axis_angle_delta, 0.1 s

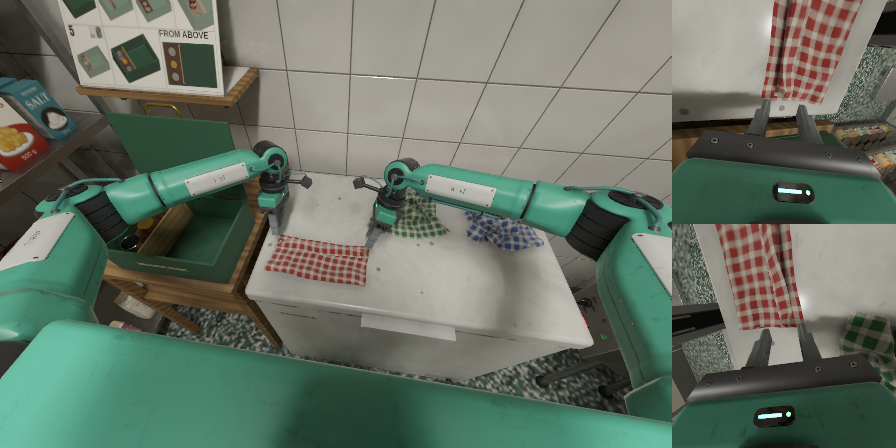R 550 -23 65, -31 25 -92, 95 1 -32, 38. L 551 248 68, -33 -3 -94, -94 2 33, 37. Base. Head 9 52. Camera 132 12 654, 61 9 -79, 15 -99 0

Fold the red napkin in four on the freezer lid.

right position: 0.4 -1.2 1.7; rotation: 0.04 -1.00 0.00 6.7
left position: -0.2 -0.6 1.7; rotation: -0.04 -1.00 0.00 6.9
base: 0.0 0.0 0.0
